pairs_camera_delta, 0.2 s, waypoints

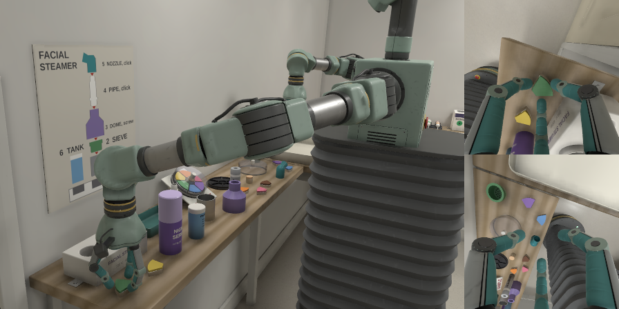R 240 -128 1575, -4 96 28, 78 20 -59, 62, tips 0 -39 146, 34 19 146, -34 19 146. L -222 255 807, -4 96 28, -92 7 -38, 36, tips 0 26 147, 23 -13 147, -23 -14 147. Base. Camera 502, 4 -96 -28

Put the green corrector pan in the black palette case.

R: position x=+0 y=+0 z=+1 rotation rx=-0.5 ry=+0.3 rz=-0.1 grip=-1 thumb thumb_x=+0 thumb_y=+0 thumb_z=+0 index index_x=+0 index_y=+0 index_z=+0 middle middle_x=+0 middle_y=+0 middle_z=+0 | L: position x=+0 y=+9 z=+4 rotation rx=+0.0 ry=-0.3 rz=-0.3 grip=-23 thumb thumb_x=+0 thumb_y=-5 thumb_z=+0 index index_x=-7 index_y=+4 index_z=-2 middle middle_x=+7 middle_y=+4 middle_z=-2 | base forward=+0 left=+0 turn_left=+0.0
